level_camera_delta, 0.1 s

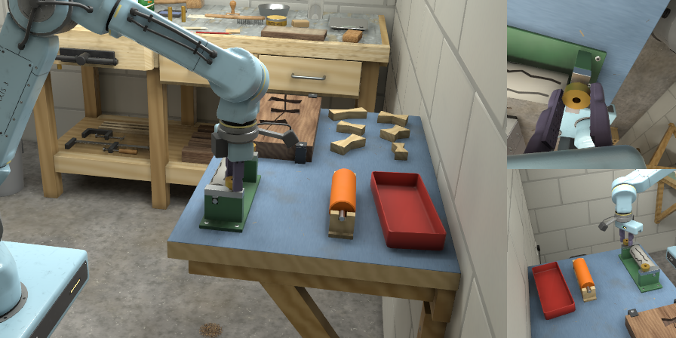R -15 482 989, 0 100 1, 32 1 -95, 30. Camera 571, 1 42 91, 100 -3 0

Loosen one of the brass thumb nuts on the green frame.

R500500502500500500470
